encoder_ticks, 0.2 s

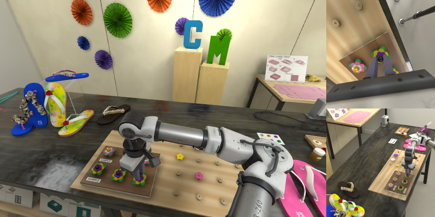R joints 27 92 -79 129 -81 97 -161, 533 223 71, 0 0 -100, -99 12 0, 17. Torso joints 640. Base. Camera 254 30 554, 80 29 -53, 34 -94 0
2354,3099,1153,3510,1128,3157,221,17,640,0,0,2048

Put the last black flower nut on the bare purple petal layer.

2357,3100,1142,3513,1122,3147,299,11,641,0,0,2048
